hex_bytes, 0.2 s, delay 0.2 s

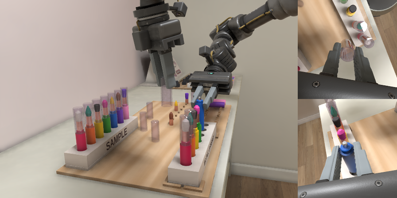R 128 180 671, -46 42 -78, -86 0 51, 22. L 32 96 549, 18 98 10, 50 0 -87, 23. Base. Camera 315, -1 24 97, 100 4 0

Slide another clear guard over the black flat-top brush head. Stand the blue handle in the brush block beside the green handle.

7727FE8447F17EE7DEE3C9667FE855800800800D10800800800
